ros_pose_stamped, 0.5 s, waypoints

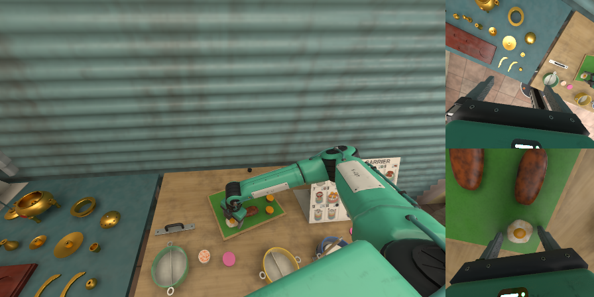R 475 -201 31, 0 0 -100, -89 -46 0, 76. L 548 404 501, 0 0 -100, 0 -100 0, 110. Base. Head -20 40. Camera 135 -28 788, 72 -26 -65, -34 -94 0
right_pose: {position: {x: 0.4747, y: -0.2007, z: 0.0306}, orientation: {x: -0.853, y: 0.521, z: 0.003, w: 0.001}}
right_gripper: {position: 0.0761}
left_pose: {position: {x: 0.5481, y: 0.4037, z: 0.5012}, orientation: {x: 1.000, y: 0.000, z: -0.001, w: 0.000}}
left_gripper: {position: 0.1100}
base: {forward: 0.0000, left: 0.0000, turn_left: 0.000}
head: {pan: -0.348, tilt: 0.699}

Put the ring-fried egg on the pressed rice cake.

right_pose: {position: {x: 0.4750, y: -0.2013, z: 0.0247}, orientation: {x: -0.853, y: 0.521, z: -0.003, w: -0.002}}
left_pose: {position: {x: 0.5480, y: 0.4037, z: 0.5013}, orientation: {x: 1.000, y: 0.000, z: -0.001, w: 0.001}}
base: {forward: 0.0004, left: 0.0003, turn_left: 0.000}
head: {pan: -0.347, tilt: 0.700}
